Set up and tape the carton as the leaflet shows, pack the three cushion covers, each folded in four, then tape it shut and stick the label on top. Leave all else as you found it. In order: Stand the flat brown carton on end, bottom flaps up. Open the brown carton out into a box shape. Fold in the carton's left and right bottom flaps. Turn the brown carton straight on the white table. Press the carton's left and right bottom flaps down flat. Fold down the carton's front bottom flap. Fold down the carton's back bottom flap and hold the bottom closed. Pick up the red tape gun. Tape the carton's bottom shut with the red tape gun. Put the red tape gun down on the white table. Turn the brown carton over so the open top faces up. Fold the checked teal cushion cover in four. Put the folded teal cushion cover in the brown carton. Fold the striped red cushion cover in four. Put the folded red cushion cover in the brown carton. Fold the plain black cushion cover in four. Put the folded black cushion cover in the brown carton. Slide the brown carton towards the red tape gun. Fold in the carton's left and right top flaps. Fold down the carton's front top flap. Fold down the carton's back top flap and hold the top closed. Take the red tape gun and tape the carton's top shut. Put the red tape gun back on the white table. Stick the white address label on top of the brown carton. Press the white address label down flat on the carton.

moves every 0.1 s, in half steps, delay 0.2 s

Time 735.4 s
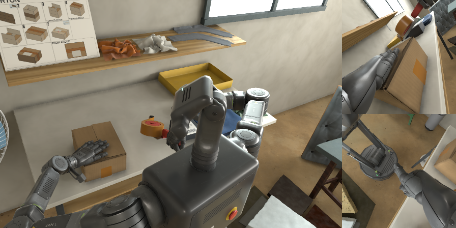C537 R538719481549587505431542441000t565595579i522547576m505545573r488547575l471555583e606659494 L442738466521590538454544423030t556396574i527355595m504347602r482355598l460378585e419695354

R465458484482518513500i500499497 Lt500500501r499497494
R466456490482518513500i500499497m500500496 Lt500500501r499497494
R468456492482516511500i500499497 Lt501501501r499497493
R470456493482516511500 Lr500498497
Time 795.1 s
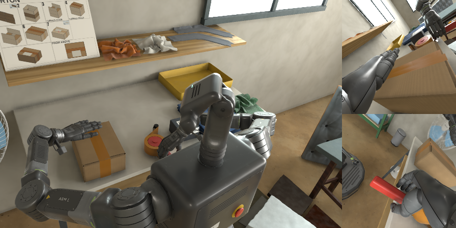C537 R525744488500600500413500451041t515519624i521575625m504576625r488577621l472579609e619681489 L430723482528591532440542432030t556396574i527357597m504347602r483358601l460377585e423686380

Ri500495500m500496500r500495500l500495500
Rt500503500i500495500m500496500r500495500l500495500
Rt500504500i500495500m500496500r500495500l500495500
Rt500504500i500495500m500496500r500495500l500495500
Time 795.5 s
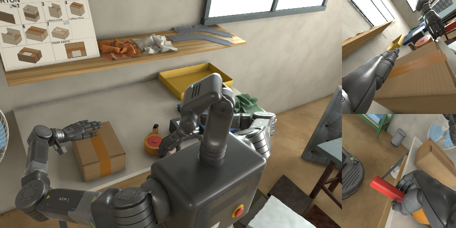C537 R525744489500600500413500451030t515524624i521568625m504570625r488570621l472571609e619681488 L430723482528591532440542432030t556396574i527357597m504347602r483358601l460377585e423686380

Rt500504500i500495500m500496500r500495500l500495500
Rt500501500i500495500m500496500r500495500l500495500
Rt500499500i500495500m500496500r500495500l500494500
Ri500499500m500496500r500495500l500494500
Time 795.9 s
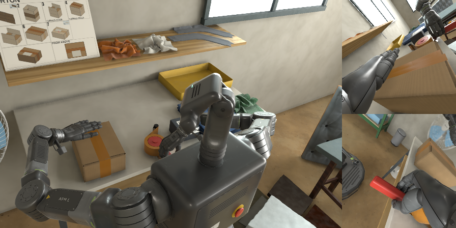C537 R525744489500600500413500451021t515527624i521562626m504565625r488563621l472565609e619681489 L430723482528591532440542432030t556396574i527357597m504347602r483358601l460377585e423686380

Rm500496501r500495500l501494500
Ri500501500m500496501r500501500l501494500
Rm500495500r500501500l501500500
Rm500494500
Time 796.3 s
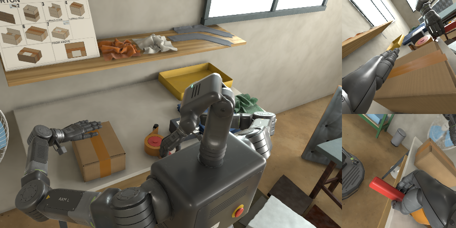C537 R525744488500600500413500451021t515525625i521561626m504560626r487559622l472559610e619681489 L430723482528591532440542432030t556396574i527357597m504347602r483358601l460377585e423686380

Rt501511498i500495498m500497498r500498499l500498499
Rt502526492i499487495m500494496r500496499l500498499
Rt504538484i499481492m501490494r500495498l500498499
Rt504539482i499481492m501488494l501497499
